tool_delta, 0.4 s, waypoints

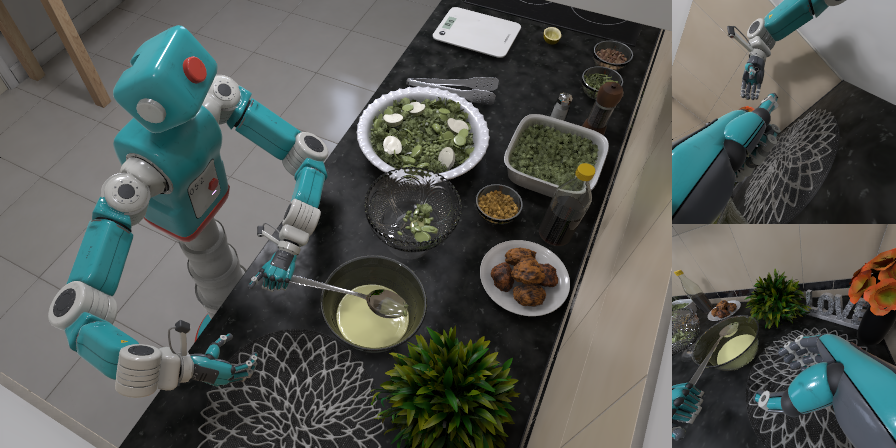R -190 836 350, 41 50 76, 79 23 -58, 41, tips 10 6 82, 14 56 82, 3 56 82, -8 56 81, -18 58 72. L -174 940 501, -31 81 -49, 19 56 81, 0, tips 36 -66 51, 15 -31 37, 3 -30 35, -8 -28 32, -20 -28 31. Camera 1936, -4 82 58, 100 4 0

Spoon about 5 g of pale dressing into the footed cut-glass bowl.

R500500500500500500501t500500500i500499500r500500500 L495497494505524484500t500500500i501498499m500497499r500497499l500498499
